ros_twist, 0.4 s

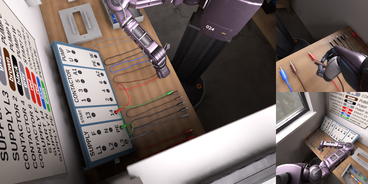R 288 -158 68, -33 -31 -89, 29 87 -40, 2, tips 15 29 91, 16 49 91, 5 37 53, -8 35 47, -18 35 43. Base. Camera 760 -109 958, -32 -11 -94, -43 90 4

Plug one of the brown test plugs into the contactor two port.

twist: {linear: {x: 0.095, y: -0.005, z: 0.037}, angular: {x: -0.33, y: -0.23, z: 0.99}}
gripper: {position: 0.000}
thumb: {thumb_x: 0.000, thumb_y: 0.000, thumb_z: 0.000}
index: {index_x: 0.000, index_y: 0.000, index_z: 0.000}
middle: {middle_x: 0.000, middle_y: 0.000, middle_z: 0.000}
ring: {ring_x: 0.000, ring_y: 0.000, ring_z: 0.000}
little: {little_x: 0.000, little_y: 0.000, little_z: 0.000}
cmd_vel: {linear: {x: 0.000, y: 0.000}, angular: {z: 0.000}}
